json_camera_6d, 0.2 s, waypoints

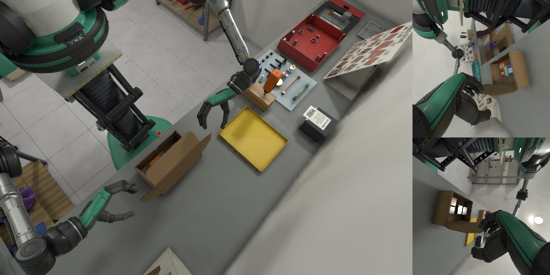R -225 192 567, 71 21 68, -8 -93 37, 48, tips 15 15 125, 21 78 125, 4 77 125, -12 78 122, -27 80 109. L 27 -45 680, -6 94 33, 100 5 5, 47, tips 15 -16 124, 21 -78 125, 4 -78 125, -12 -78 122, -28 -80 109. Base. Camera 1673, 6 -38 -92
{"right": {"position": [-0.225, 0.192, 0.567], "rotation": [-0.703, 0.316, 0.637, -0.081, -0.926, 0.369], "gripper": 0.048, "thumb": [0.015, 0.015, 0.125], "index": [0.021, 0.078, 0.125], "middle": [0.004, 0.077, 0.125], "ring": [-0.012, 0.078, 0.122], "little": [-0.027, 0.080, 0.109]}, "left": {"position": [0.027, -0.045, 0.680], "rotation": [-0.028, -0.329, 0.944, 0.998, 0.049, 0.047], "gripper": 0.047, "thumb": [0.015, -0.016, 0.124], "index": [0.021, -0.078, 0.125], "middle": [0.004, -0.078, 0.125], "ring": [-0.012, -0.078, 0.122], "little": [-0.028, -0.080, 0.109]}, "base": [0.000, 0.000, 0.000]}

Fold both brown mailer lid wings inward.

{"right": {"position": [-0.221, 0.194, 0.590], "rotation": [-0.703, 0.321, 0.635, -0.090, -0.926, 0.368], "gripper": 0.048, "thumb": [0.015, 0.015, 0.125], "index": [0.021, 0.078, 0.125], "middle": [0.005, 0.078, 0.125], "ring": [-0.012, 0.079, 0.122], "little": [-0.028, 0.080, 0.109]}, "left": {"position": [0.016, -0.033, 0.699], "rotation": [-0.033, -0.341, 0.939, 0.998, 0.040, 0.050], "gripper": 0.047, "thumb": [0.015, -0.016, 0.124], "index": [0.021, -0.079, 0.125], "middle": [0.004, -0.078, 0.125], "ring": [-0.012, -0.078, 0.122], "little": [-0.028, -0.080, 0.109]}, "base": [0.000, 0.000, 0.000]}
